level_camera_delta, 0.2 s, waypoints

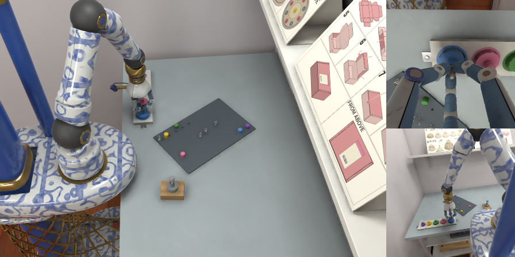R -202 1161 1103, 0 100 0, 40 0 92, 7, tips 0 -9 146, 10 6 147, -12 7 146. Base. Camera 1220, 0 76 65, 100 0 0

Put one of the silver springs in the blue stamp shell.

R500499500500500500501t500499500i501500500m499501500 B500500500
